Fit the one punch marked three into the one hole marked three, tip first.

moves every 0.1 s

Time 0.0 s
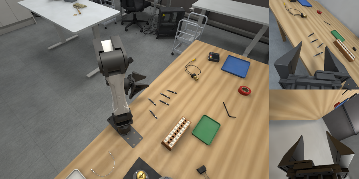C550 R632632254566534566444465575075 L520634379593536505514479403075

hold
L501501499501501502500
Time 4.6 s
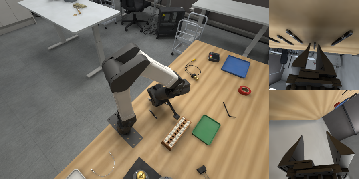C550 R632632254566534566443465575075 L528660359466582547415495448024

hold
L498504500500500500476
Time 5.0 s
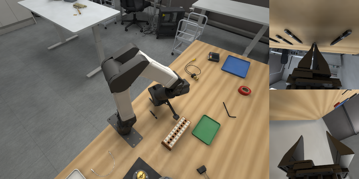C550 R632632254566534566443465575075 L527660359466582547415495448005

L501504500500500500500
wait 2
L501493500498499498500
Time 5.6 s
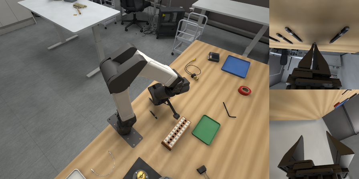C550 R632632254566534566444465575075 L527657358467584544415494448005

L510467491487497488500
L511469486485497487500
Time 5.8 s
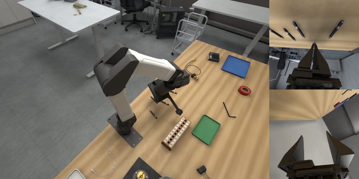C550 R632632254566534566443465575075 L529651357473590535416496446005

L512473484484498487500
L512477481483498486500
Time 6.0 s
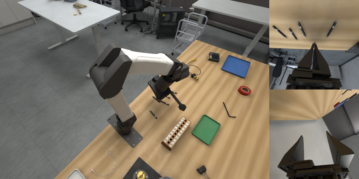C550 R632632254566534566443465575075 L531646353481595525416497445005

L513480480484497486500
L514484479484497487500
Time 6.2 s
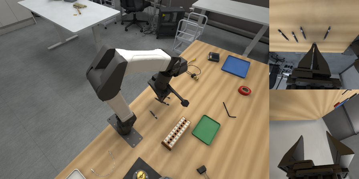C550 R632632254566534566444465575075 L533643350488598516417499444005

L515486478484497487500
L515487478484497487500
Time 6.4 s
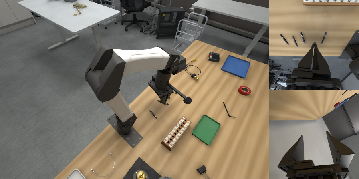C550 R632632254566534566443465575075 L536640346496600504418499442005

L515489477484497486500
L516491477485497486500
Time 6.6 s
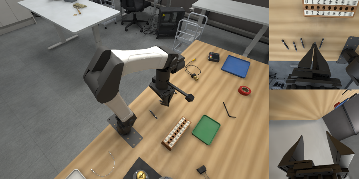C550 R632632254566534566444465575075 L540637340507599491420500440005

L515492476484497487500
L515494477484497487500
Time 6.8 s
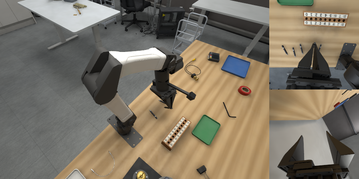C550 R632632254566534566444465575075 L543636335517597480421501439005

L515496478484497487500
L514497479484497487500
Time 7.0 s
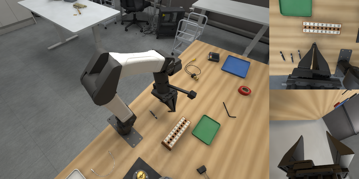C550 R632632254567534566444465575075 L546635331525592470422501437005

L513497480483497486500
L511499482483497486500
